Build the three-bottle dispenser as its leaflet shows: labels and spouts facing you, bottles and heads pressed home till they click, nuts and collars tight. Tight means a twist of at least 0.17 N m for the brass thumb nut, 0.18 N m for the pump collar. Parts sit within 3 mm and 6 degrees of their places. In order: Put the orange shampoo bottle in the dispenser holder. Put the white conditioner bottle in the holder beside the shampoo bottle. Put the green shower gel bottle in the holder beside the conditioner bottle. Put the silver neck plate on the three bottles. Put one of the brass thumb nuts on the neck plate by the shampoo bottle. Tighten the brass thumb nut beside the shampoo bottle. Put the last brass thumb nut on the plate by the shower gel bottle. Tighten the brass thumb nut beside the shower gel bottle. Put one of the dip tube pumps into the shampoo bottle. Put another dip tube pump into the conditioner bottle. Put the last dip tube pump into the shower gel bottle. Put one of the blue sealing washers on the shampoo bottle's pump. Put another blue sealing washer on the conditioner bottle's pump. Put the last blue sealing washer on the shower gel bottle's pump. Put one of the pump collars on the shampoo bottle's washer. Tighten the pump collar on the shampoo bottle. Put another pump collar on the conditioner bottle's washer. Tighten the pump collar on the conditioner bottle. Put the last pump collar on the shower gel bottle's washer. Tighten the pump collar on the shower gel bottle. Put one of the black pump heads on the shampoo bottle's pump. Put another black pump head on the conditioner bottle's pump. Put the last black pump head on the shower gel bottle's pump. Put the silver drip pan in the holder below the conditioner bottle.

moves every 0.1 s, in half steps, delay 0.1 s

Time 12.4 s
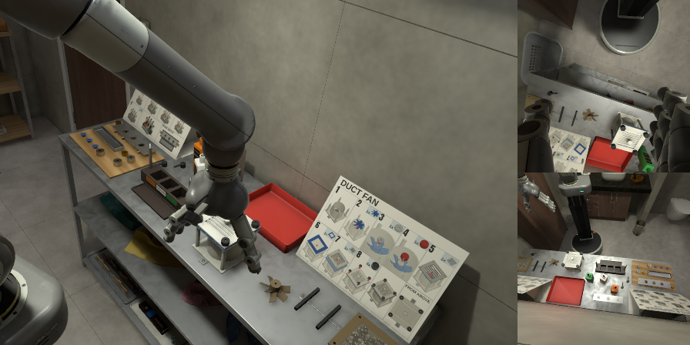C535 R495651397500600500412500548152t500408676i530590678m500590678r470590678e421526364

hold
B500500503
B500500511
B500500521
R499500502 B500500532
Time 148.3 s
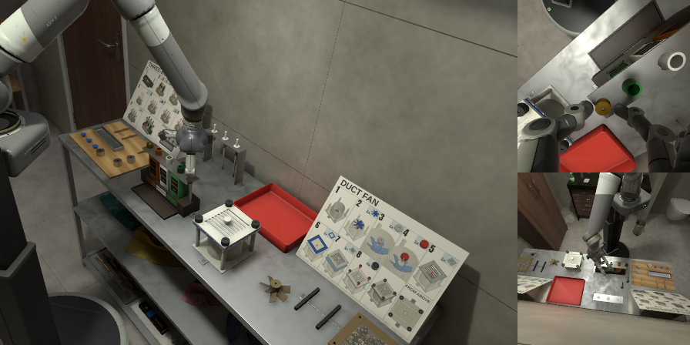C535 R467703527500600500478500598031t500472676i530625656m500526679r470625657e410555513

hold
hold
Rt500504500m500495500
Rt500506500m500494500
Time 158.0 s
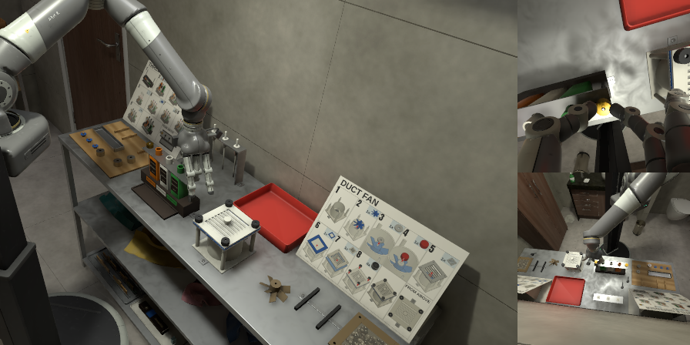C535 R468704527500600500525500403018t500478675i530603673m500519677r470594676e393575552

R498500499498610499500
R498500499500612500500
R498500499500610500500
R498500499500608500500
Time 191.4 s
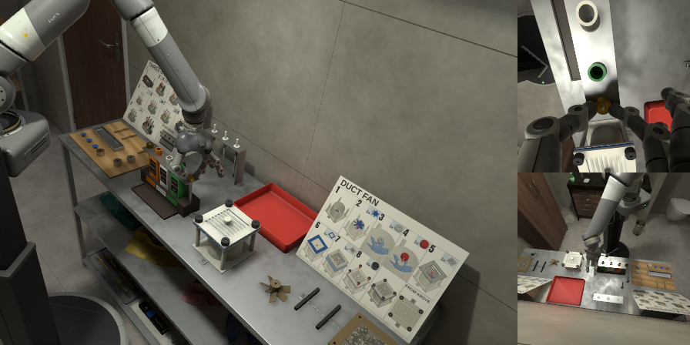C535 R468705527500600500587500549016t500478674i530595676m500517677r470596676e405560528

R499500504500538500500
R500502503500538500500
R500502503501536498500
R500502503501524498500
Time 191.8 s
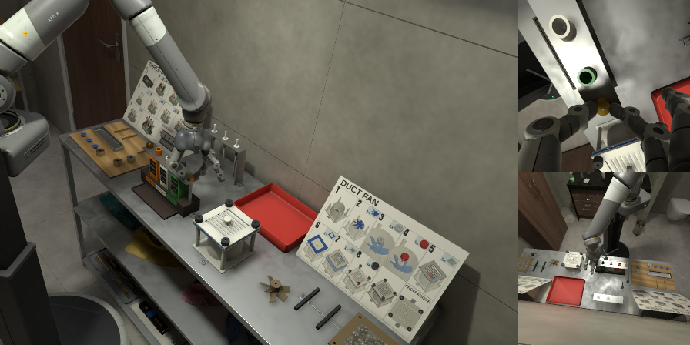C535 R468704527500600500597500524016t500478674i530595676m500518677r470596676e403561531

hold
R499504504
hold
hold
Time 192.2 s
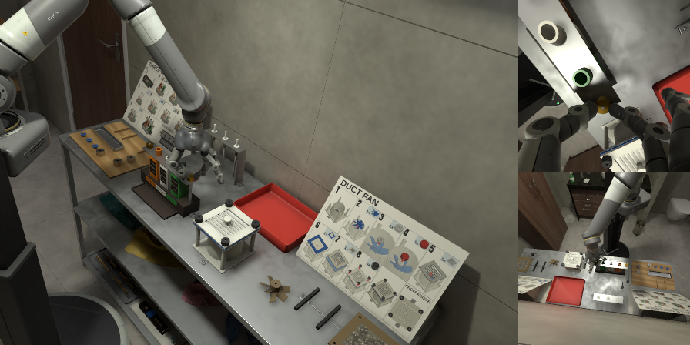C535 R468704527500600500599500517016t500478674i530595676m500518677r470596676e403561531

R500500500500500500500
hold
R496508505t500517493m500471484r500499500
hold
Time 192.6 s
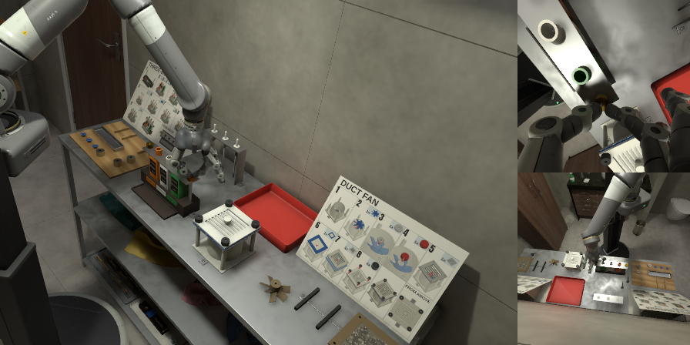C535 R469703526501600500598499517003t500485672i530595676m500511675r470595676e403560531

Rt500517492m500470483
Rt500513494i500505497m500476487r500505498
Rt500501500i500516491m500493497r500515492
Rt500489503i500517491m500510502r500525485
Rt500486504i500521487m500515503
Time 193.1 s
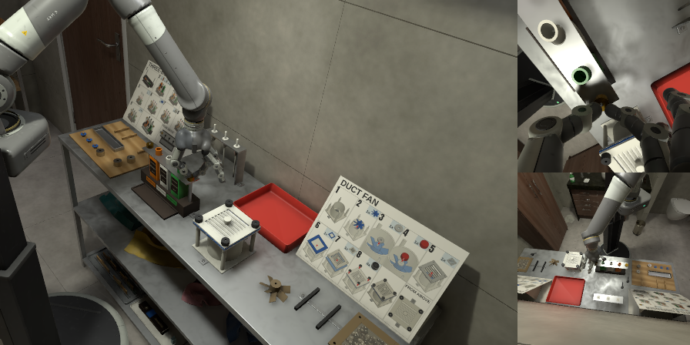C535 R469703526500600500598500517003t500485672i530604672m500512675r470603672e403560531

Rt500483505i500515488m500518504r500514490
Rt500482505i500510492m500511502r500509493
R493510502t500481506i500507494m500503501
Rt500486503
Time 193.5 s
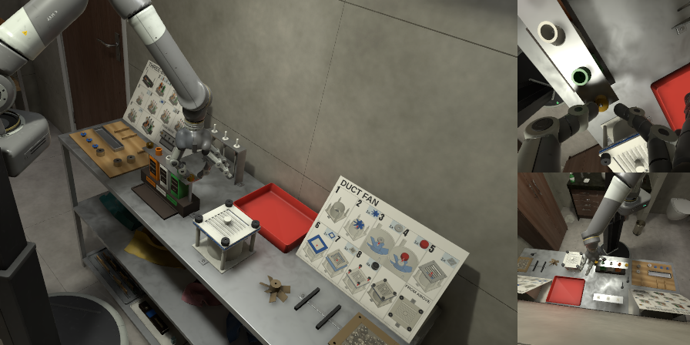C535 R468704527500600500598500517033t500472676i530623659m500528678r470623658e403561531

Rt500499500
Rt500505499
hold
Rt500505499
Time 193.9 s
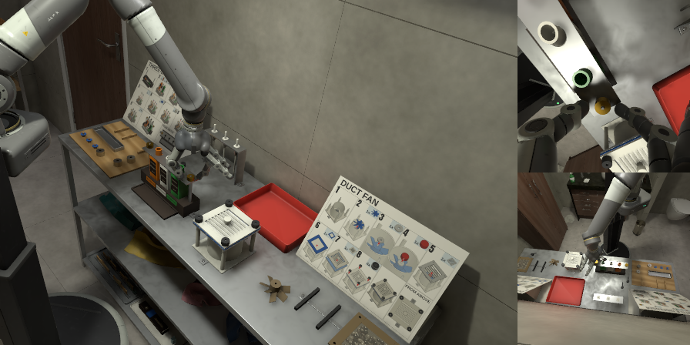C535 R468704527500600500599500517036t500468677i530624658m500527678r470625657e403560531

hold
hold
hold
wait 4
R499480502
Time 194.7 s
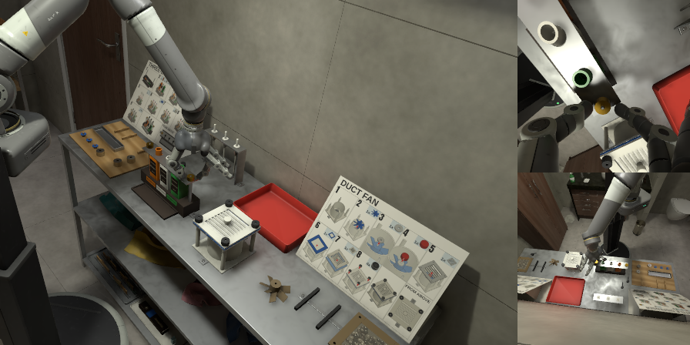C535 R468704527500600500599500517033t500471676i530624658m500527678r470625657e403560531

R494458508500498500500
R472452529500486500500
R448460553500472500500
R434472570500462500500
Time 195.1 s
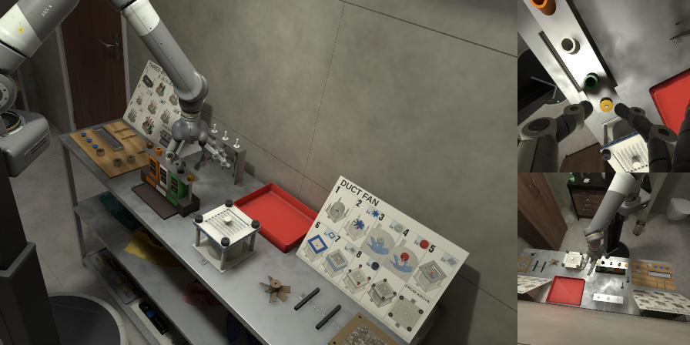C535 R460694535501600501595499531033t500471676i530624658m500527678r470625657e395553530

R426482577499456502500
R423490577499454502500
R425496578500456500500
R425504578500456500500
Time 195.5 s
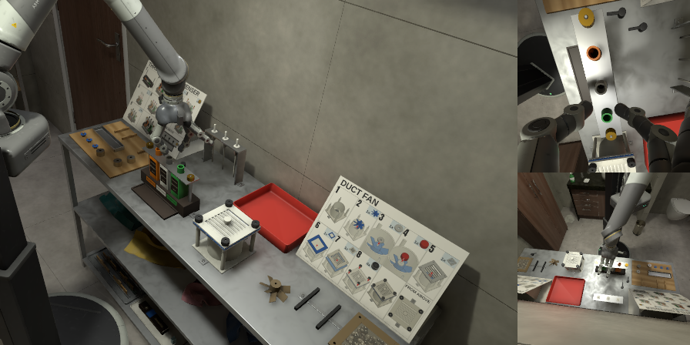C535 R444692552501600501579499562033t500471676i530624658m500527678r470625657e384548532

R423510577499456502500
R428514573499458502500
R436514567500462500500
R449512551502470501500
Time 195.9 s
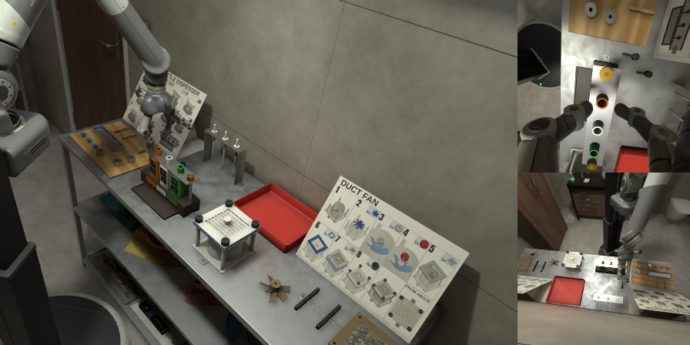C535 R430695566500600500558500581033t500471676i530624658m500527678r470625657e377548537

R464508535502480501500
R483502517
R495500506500498500500
hold
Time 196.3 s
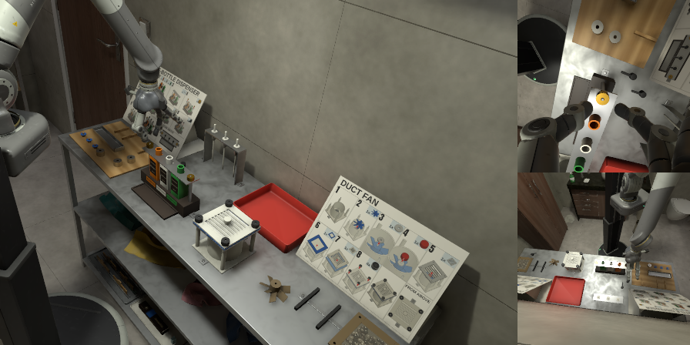C535 R425696571500600500550500586033t500471676i530624658m500527678r470625657e375548538

hold
R500512500
R500524500
R500532500
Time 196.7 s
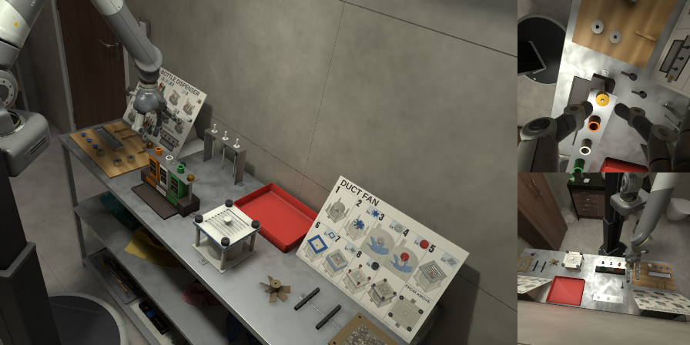C535 R425699571500600500550500586033t500471676i530624658m500527678r470625657e376550539

R498532499
R500524497
R498516499
R500508500
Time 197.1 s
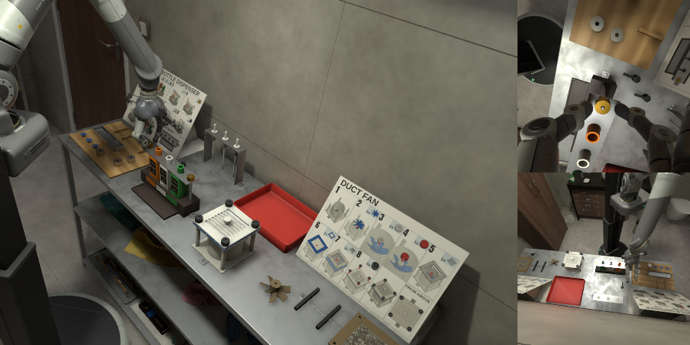C535 R425704571500600500551500586033t500471676i530624658m500527678r470625657e378553542

hold
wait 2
Rt500508500m500491500
Rt500503499m500495498r500499500
Rt500512496i500498502m500481493r500497503
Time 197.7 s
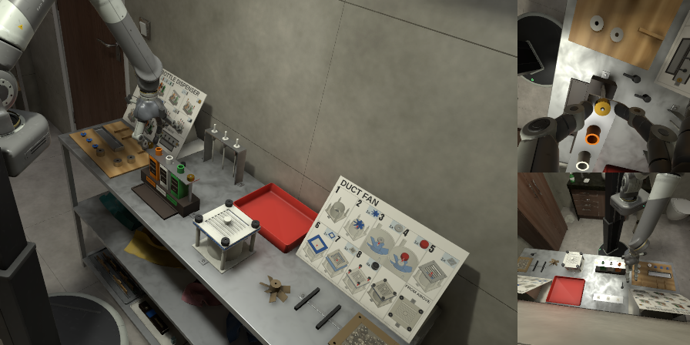C535 R425704571500600500551500586026t500474676i530624658m500523678r470625657e379553542

Rt500522491i500494505m500469485r500494505
Rt500527488i500491507m500463480r500493506
Ri500491507m500464482r500490508
R500498500500510500500t500526488i500492506m500464481r500492506
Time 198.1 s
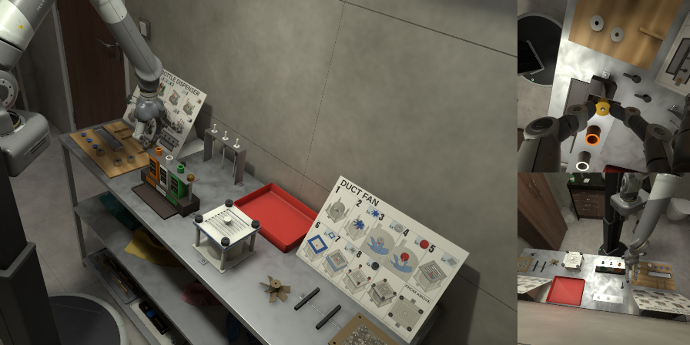C535 R425705571500600500551500586018t500477675i530616664m500518676r470614666e379553542

R500500500500526500500i500492505r500495503
R500500500500538500500t500526489i500492505r500498501
R499498502500542500500t500521491i500492505m500471486r500499500
R498500503500542500500t500520492i500492505m500472487e480506515
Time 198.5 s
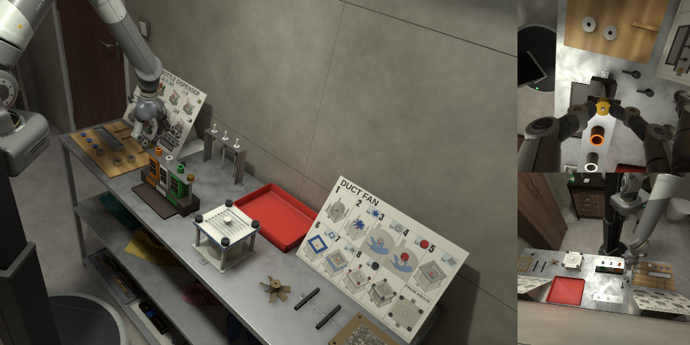C535 R425704570500600500571500571017t500477675i530606670m500517676r470604673e376554544

R499500502500544500500t500523490i500492505m500469484
R500500500500544500500t500525489i500495503m500465481
R500502500500542500500r500506496
R500504500500542500500t500523490m500468483
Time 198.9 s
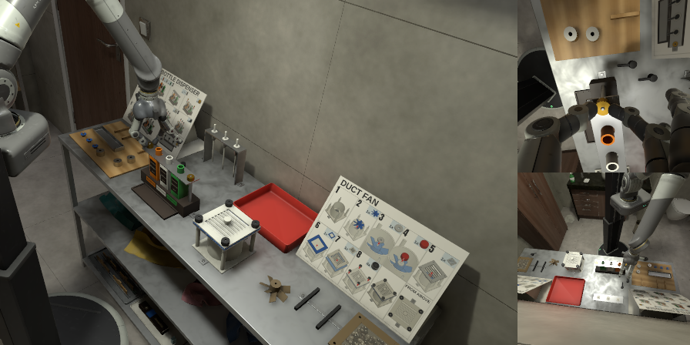C535 R425703571500600500588500548009t500481673i530599675m500513674r470601674e372554546

R496512499500544500500t500513494i500500499m500474486r500507496
R496512499500544500500
R496512499500544500500t500515493m500472485
R496512499500534500500t500516493i500497501m500471484
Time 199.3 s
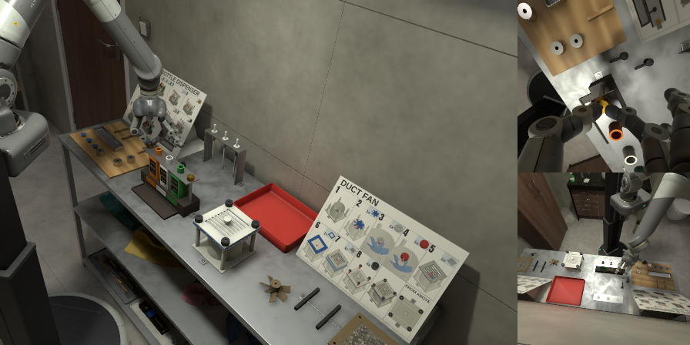C535 R426703571500600500598500518003t500486672i530599674m500512674r470606672e369556548

R494512501500518500500
hold
hold
R500500503500500500500
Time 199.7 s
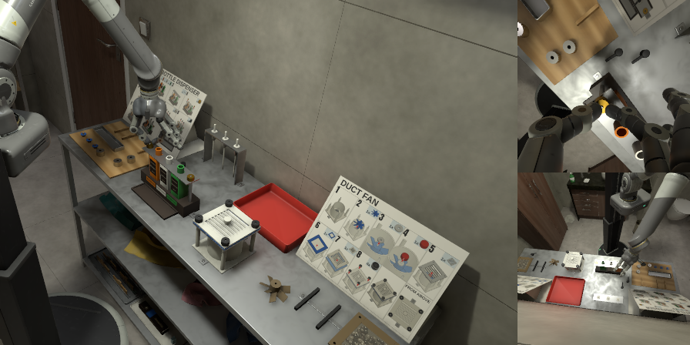C535 R426703570500600501600500507004t500485672i530596675m500512674r470607671e369556549

Ri500498501r500501499
hold
R499502502
R500500500500500500500
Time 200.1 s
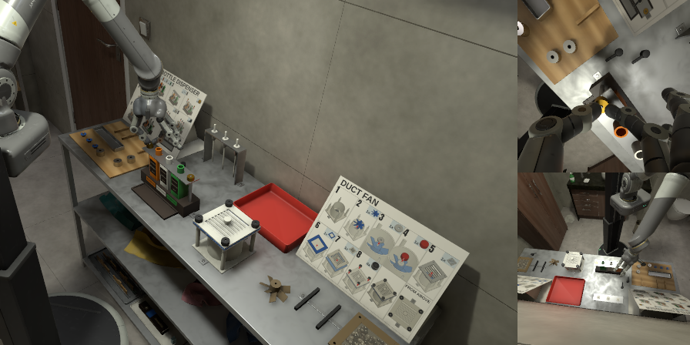C535 R426703570500600500600500508004t500485672i530595676m500512675r470604673e369556549

hold
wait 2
Rr500506496
Rt500514494i500504498m500476487r500509494
Rt500502499i500515492m500492496
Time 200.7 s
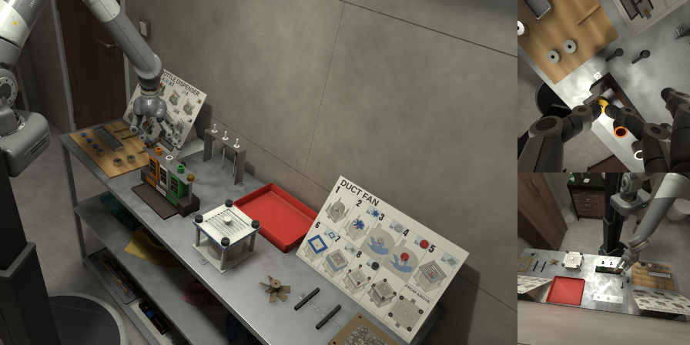C535 R426703570500600500600500509004t500485673i530595676m500512675r470604673e369556549

Rt500490502i500520489m500510502r500514490
Rt500486503i500522486m500515503r500519485
Rt500484504i500517487m500518504r500516487
Rt500485504i500511491m500510503r500509492
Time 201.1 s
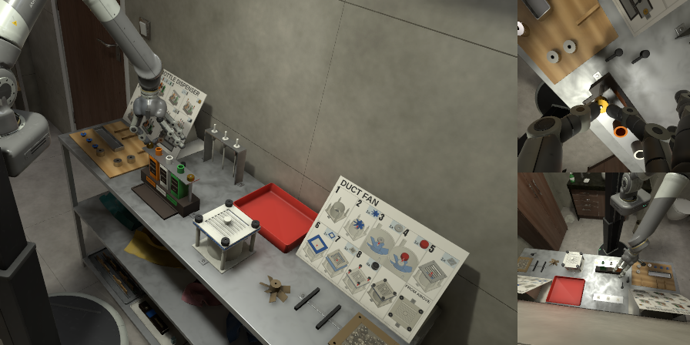C535 R426702571500600500600500508020t500478674i530616664m500521677r470620662e369556549

Rt500494502m500504501
R500500500t500499500
Rt500502499
hold
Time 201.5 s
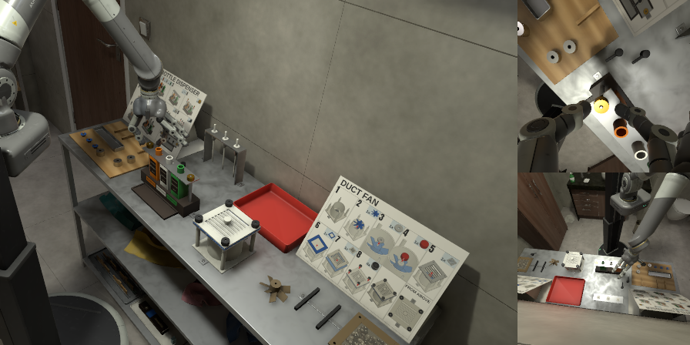C535 R426703571500600500600500508033t500470676i530624657m500527678r470625657e369556549

Rm500499500
Rt500501500
hold
R500504500t500509500m500491500
R497512500500504500500t500503499m500495498r500499501
R496512499t500512496i500495504m500481493r500495505
R497506500t500499500i500501500m500495500r500500501
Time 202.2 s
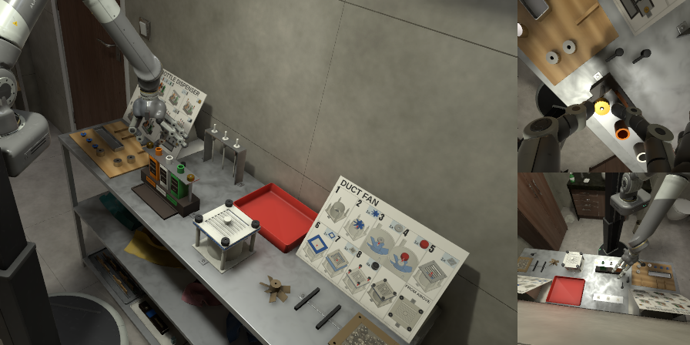C535 R425705571500600500600500506020t500475675i530622659m500519676r470623659e369557549

R500502500500508500500t500502500m500497500
R500502500500522500500t500512496i500497503m500482493r500499501
R500502500500530500500t500524491i500492506m500467483r500494505
R498502499500532500500t500527488m500463479r500491507
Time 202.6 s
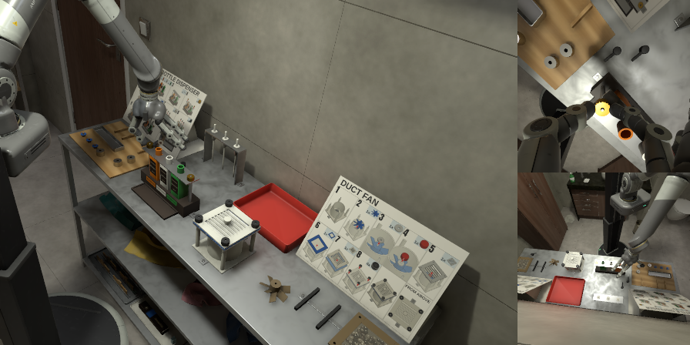C535 R425705570500600500600500492019t500476675i530620661m500518677r470621660e368558551

R500500500500532500500t500527489i500492506m500463480r500491507
R500500500500532500500i500492505m500462480r500492506
R502500501500530500500i500492505m500463480r500492505
R500500500500530500500i500492505r500492505
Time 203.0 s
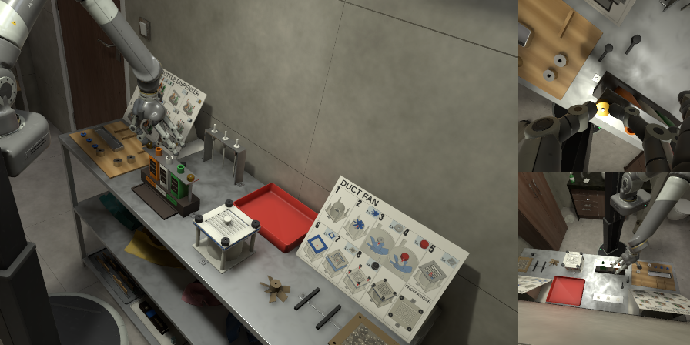C535 R425705570500600500595500469016t500478674i530610668m500517676r470611668e365559553

R500502500500524500500i500492505r500493505
R500502497i500492504r500492505
Rt500524489i500492504r500494504
Ri500493504r500498501
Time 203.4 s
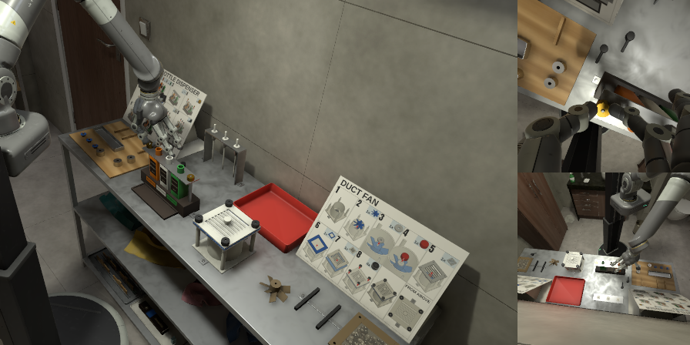C535 R425704571500600500592500462016t500478674i530601673m500518677r470606672e364560553

Rm500462479r500498501
Ri500496502
R500500500500500500500
Ri500498501r500497502
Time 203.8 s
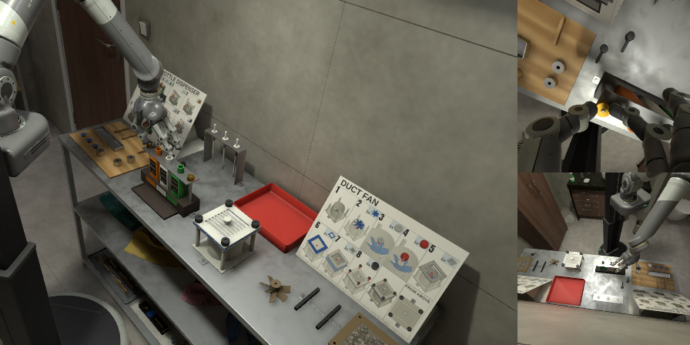C535 R425704571500600500593500463016t500479674i530595676m500518677r470605672e364560553

hold
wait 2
Rt500514495m500478490r500500499
Rt500501500m500498500r500501500
Rt500499500m500501500r500501500
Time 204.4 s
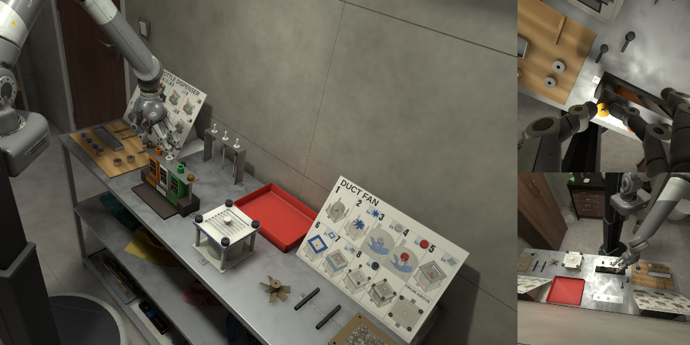C535 R425704571500600500593500462018t500478675i530595676m500519677r470603673e364560553

Rt500497500m500502500r500499501
Rt500496500m500503500r500500499
hold
Rm500502500r500506497
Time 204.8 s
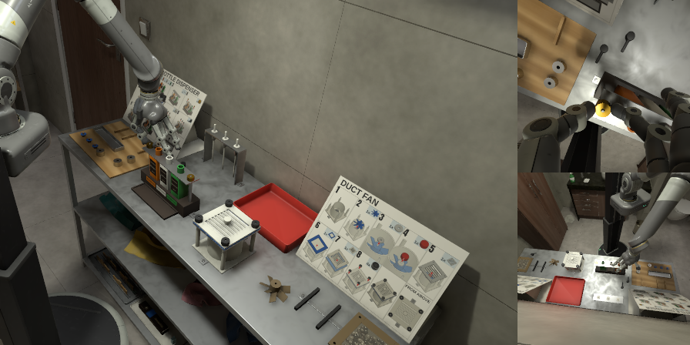C535 R425704571500600500592500462025t500474675i530595676m500522677r470598676e364560553

Ri500510495m500503500r500510494
Rt500498500i500519490m500504500r500518488
Rt500498501i500519489r500514490
Ri500513491r500513490
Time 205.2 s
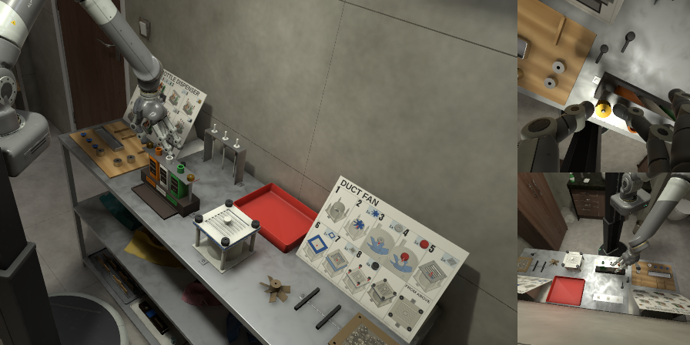C535 R425705571500600500593500462029t500473675i530611668m500525677r470610669e364560553

Rr500510492
Rr500510492
Rr500510492
Rr500509492
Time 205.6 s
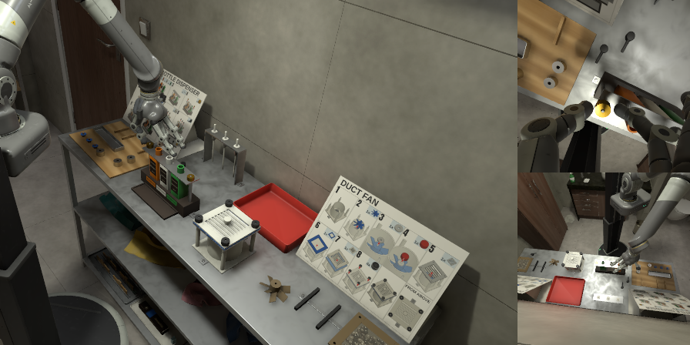C535 R425704571500600500593500462031t500471676i530616664m500526677r470617664e364560553

R498490499500504500500i500502499r500506495
R500472497500508500500i500505496r500504496
R510458503500514500500i500506495m500501501r500505496
R533452519500524500500i500505496
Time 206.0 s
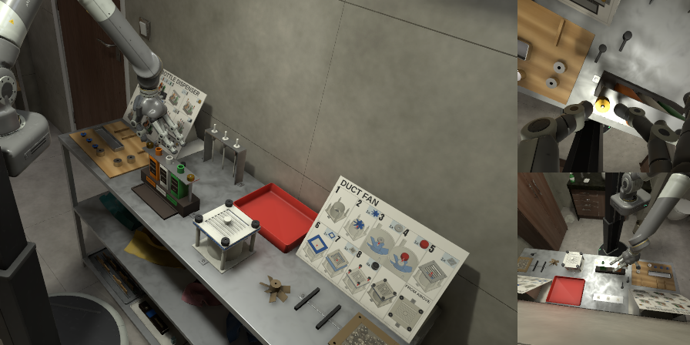C535 R426699571500600500590500456032t500471676i530620660m500526678r470621661e362557552

R558458536500538500500t500499500i500504497r500505496
R575472547499550502500
R583484553499556502500i500501499r500502498
R586488553500558500500
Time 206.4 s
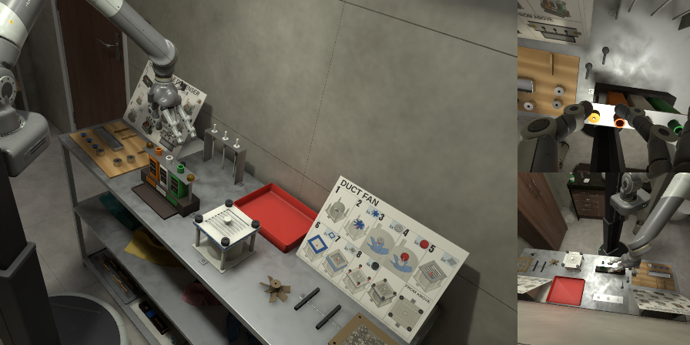C535 R441692580500600499569500428033t500471676i530624657m500527678r470625657e364565558

R586488553501558498500
R586488553501558498500
R586492553503556500500
R587496554503556500500
